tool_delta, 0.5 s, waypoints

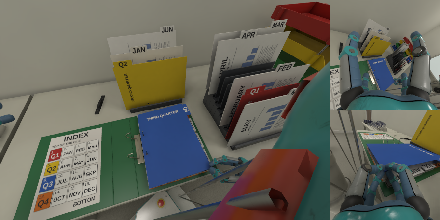R 155 444 110, -97 14 18, 23 60 76, 9, tips 0 -10 121, 11 0 123, 0 13 122, -11 0 122. L -310 140 154, 52 18 84, 9 -98 16, 126, tips 0 73 123, 73 0 123, 0 -73 123, -73 0 123. Base. Head -40 52. Camera 1215, 0 79 62, 100 0 0

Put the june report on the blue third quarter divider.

R535467495495488485510t500493502i506500500m500504501r496500501
